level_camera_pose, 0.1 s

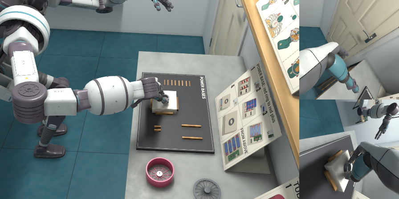R 106 1062 1044, 59 79 16, -26 0 96, 22, tips 21 28 153, 23 85 154, 9 56 79. L 114 880 1553, 62 46 -63, -51 -37 -77, 119, tips 21 14 152, 30 -130 154, 6 -130 154. Base. Camera 1131, 3 72 69, 100 -4 0
R526766511559579516474500596022t500500500i500500500m500500500 L528720638562546437449463423119t500500500i500500500m500500500 B500500500

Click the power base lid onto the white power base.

R527766511558580515474501597023i501500500 L529720638
